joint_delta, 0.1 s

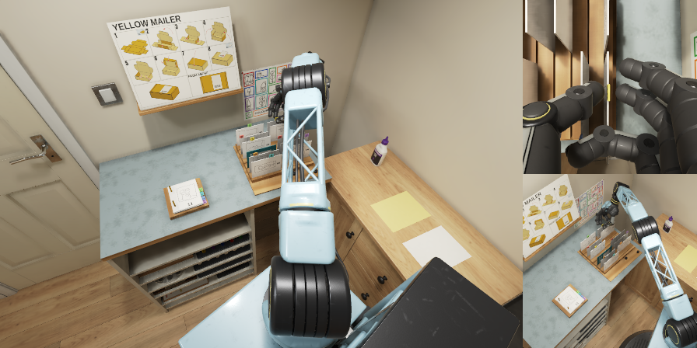R joints 42 69 -15 46 41 81 -41, 746 -553 148, 22 43 -88, 93 -35 6, 12, tips 0 -19 176, 30 19 178, 0 17 178, -30 -25 119. Torso joints 618. Camera 1 154 906, 51 -41 -76, -63 -78 0

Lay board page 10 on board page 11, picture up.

R500503501503500494497499t500501500i500500500m500500500r500500500
